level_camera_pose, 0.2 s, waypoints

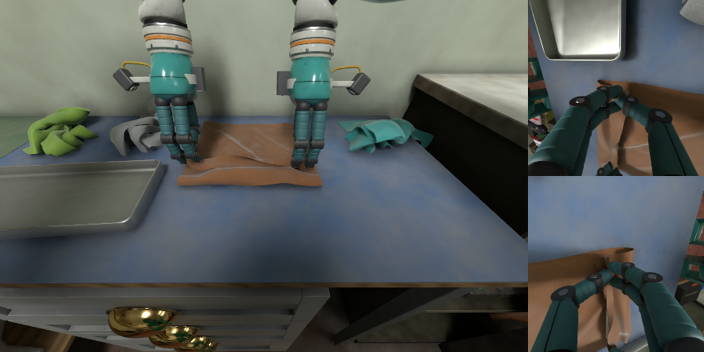R 65 197 251, 0 94 -34, 1 -34 -94, 0, tips 0 -14 143, 12 -3 144, -12 -3 144. L -129 194 260, 0 94 -33, 0 33 94, 0, tips 0 6 144, 12 1 146, -12 3 143. Base. Head 0 43. Camera 1049, 0 68 73, 100 0 0
R516549313500594466501466406000t500500500i500500500m500500500 L468549315500594467500533594000t500500500i500500500m500500500 B500500500 E500500

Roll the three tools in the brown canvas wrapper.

Rt500520490i500485491m500485491 Lt500478486i500519489m500513492
